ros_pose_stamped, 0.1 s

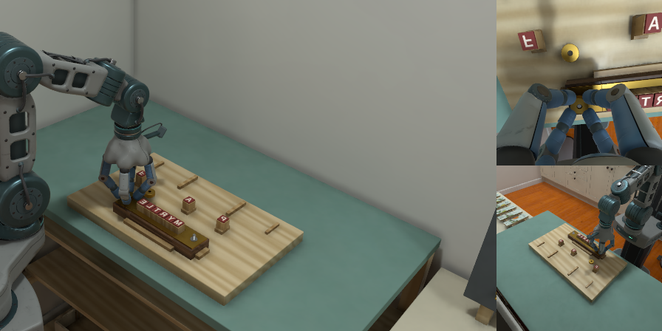R 474 111 80, 0 0 -100, -67 -74 0, 21, tips 0 -20 156, 20 0 157, 0 21 157, -20 0 157. Camera -205 -935 956, 61 59 -53, 74 -67 10
pose: {position: {x: 0.4742, y: 0.1107, z: 0.0801}, orientation: {x: 0.934, y: -0.358, z: 0.000, w: 0.001}}
gripper: {position: 0.0215}
thumb: {thumb_x: 0.0000, thumb_y: -0.0200, thumb_z: 0.1562}
index: {index_x: 0.0204, index_y: 0.0000, index_z: 0.1572}
middle: {middle_x: 0.0000, middle_y: 0.0205, middle_z: 0.1568}
ring: {ring_x: -0.0202, ring_y: 0.0000, ring_z: 0.1570}

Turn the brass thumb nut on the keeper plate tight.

pose: {position: {x: 0.4745, y: 0.1093, z: 0.0807}, orientation: {x: 0.930, y: -0.366, z: 0.000, w: 0.001}}
gripper: {position: 0.0254}
thumb: {thumb_x: 0.0000, thumb_y: -0.0231, thumb_z: 0.1562}
index: {index_x: 0.0235, index_y: 0.0000, index_z: 0.1572}
middle: {middle_x: 0.0000, middle_y: 0.0236, middle_z: 0.1568}
ring: {ring_x: -0.0227, ring_y: 0.0000, ring_z: 0.1570}
